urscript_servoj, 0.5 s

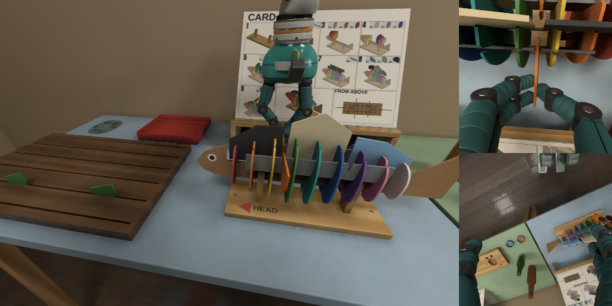R joints -18 147 61 98 -37 97 139, 316 -196 485, 0 0 -100, 0 100 0, 126, tips 0 -75 146, 12 74 147, -12 74 147. L joints 84 45 -74 80 -92 81 163, 536 138 129, 3 -4 -100, -36 93 -5, 0, tips 0 8 145, 12 -7 146, -12 -7 146. Torso joints 487. Base. Head 32 32. Camera 184 47 283, 72 44 -53, 52 -85 0
servoj([-0.3081, 2.5571, 1.0643, 1.7034, -0.6371, 1.6936, 2.4199]) # right
rq_move(0) # right
set_thumb([0.000, -0.075, 0.146]) # right
set_index([0.012, 0.074, 0.147]) # right
set_middle([-0.012, 0.074, 0.147]) # right
servoj([1.4710, 0.7808, -1.2962, 1.3885, -1.6067, 1.4163, 2.8498]) # left
rq_move(255) # left
set_thumb([0.000, 0.008, 0.145]) # left
set_index([0.012, -0.007, 0.146]) # left
set_middle([-0.012, -0.007, 0.146]) # left
set_torso([0.487])
set_base([0.000, 0.000, 0.0000])
set_head([0.5523, 0.5596])

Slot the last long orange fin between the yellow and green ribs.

servoj([1.4715, 0.7815, -1.2960, 1.3894, -1.6068, 1.4167, 2.8503]) # left
rq_move(243) # left
set_thumb([0.000, 0.012, 0.145]) # left
set_index([0.012, -0.012, 0.146]) # left
set_middle([-0.012, -0.012, 0.146]) # left
set_base([0.000, 0.000, -0.0001])
set_head([0.5502, 0.5584])
